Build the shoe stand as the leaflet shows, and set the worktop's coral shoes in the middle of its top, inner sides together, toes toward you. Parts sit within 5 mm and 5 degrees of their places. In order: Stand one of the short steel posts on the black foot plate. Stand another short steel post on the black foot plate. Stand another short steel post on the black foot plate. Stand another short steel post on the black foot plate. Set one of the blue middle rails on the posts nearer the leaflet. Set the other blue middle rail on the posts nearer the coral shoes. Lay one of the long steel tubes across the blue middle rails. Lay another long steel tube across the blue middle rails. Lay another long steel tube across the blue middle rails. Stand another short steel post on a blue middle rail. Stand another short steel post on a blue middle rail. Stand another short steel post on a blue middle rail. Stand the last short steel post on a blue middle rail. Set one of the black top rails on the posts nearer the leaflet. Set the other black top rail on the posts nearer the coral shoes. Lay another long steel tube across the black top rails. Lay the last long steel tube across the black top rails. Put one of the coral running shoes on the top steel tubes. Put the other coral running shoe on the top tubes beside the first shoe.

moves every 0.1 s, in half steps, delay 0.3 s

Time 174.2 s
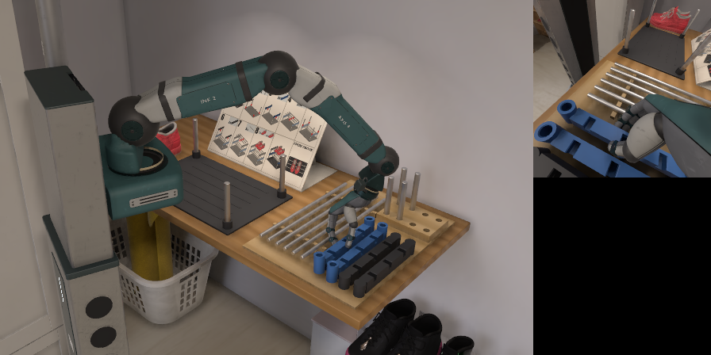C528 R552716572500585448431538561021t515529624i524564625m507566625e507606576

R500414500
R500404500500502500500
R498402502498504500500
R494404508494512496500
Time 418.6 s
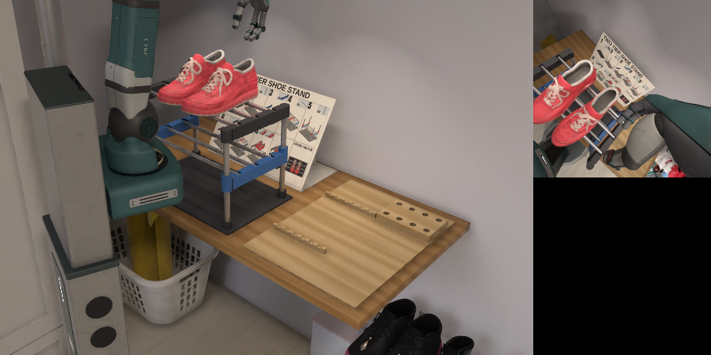C528 R486598638462580453551560562050t515514624i524579625m506579626e434548577

hold
hold
hold
hold
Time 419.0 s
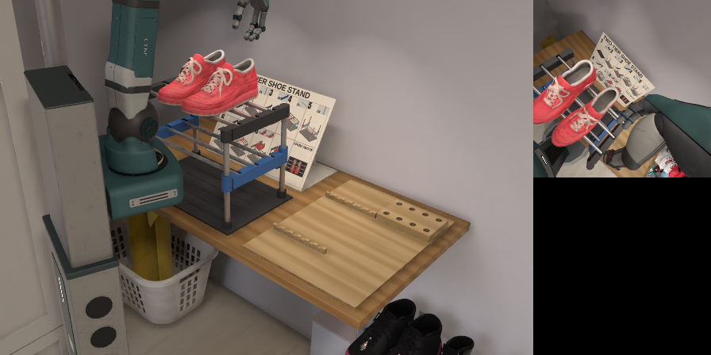C528 R486598638462580453551560562050t515514624i524579625m506579626e435548577

done
